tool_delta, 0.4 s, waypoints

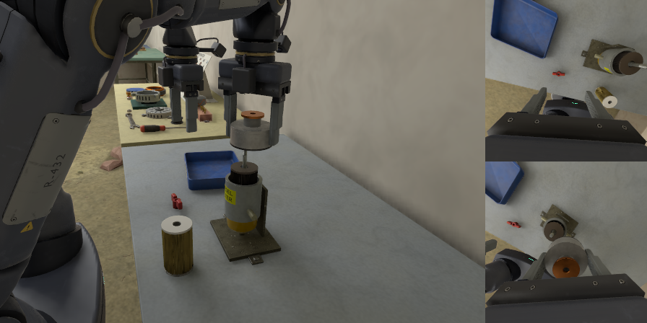R 23 180 556, 1 100 0, 87 -1 -49, 73. L -119 204 696, 0 100 0, 51 0 -86, 76. Base. Camera 429, 1 39 92, 100 -4 0

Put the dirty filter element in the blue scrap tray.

R420569498500500500489 L548610465501500500500 B500500500
